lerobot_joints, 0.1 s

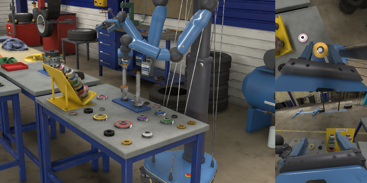R joints 49 3 141 61 -92 148, 460 -356 494, 91 28 -31, 30 -95 0, 94. L joints -40 24 89 39 -102 112, 384 -216 284, -32 -54 -78, -87 50 0, 52. Torso joints 805. Base. Camera 1770 1694 815, -59 -75 -30, -79 62 1
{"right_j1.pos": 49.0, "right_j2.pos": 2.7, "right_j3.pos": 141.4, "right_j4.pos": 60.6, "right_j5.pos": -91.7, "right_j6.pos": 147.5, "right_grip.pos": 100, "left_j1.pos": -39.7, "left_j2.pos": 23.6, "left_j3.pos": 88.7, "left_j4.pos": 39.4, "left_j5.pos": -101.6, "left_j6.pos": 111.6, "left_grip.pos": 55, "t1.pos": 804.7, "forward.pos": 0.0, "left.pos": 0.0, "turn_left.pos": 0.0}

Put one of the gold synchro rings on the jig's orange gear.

{"right_j1.pos": 49.0, "right_j2.pos": 2.6, "right_j3.pos": 141.5, "right_j4.pos": 60.6, "right_j5.pos": -91.7, "right_j6.pos": 147.5, "right_grip.pos": 100, "left_j1.pos": -39.7, "left_j2.pos": 22.9, "left_j3.pos": 88.2, "left_j4.pos": 39.1, "left_j5.pos": -100.3, "left_j6.pos": 111.2, "left_grip.pos": 45, "t1.pos": 804.7, "forward.pos": 0.2, "left.pos": -0.2, "turn_left.pos": 0.0}
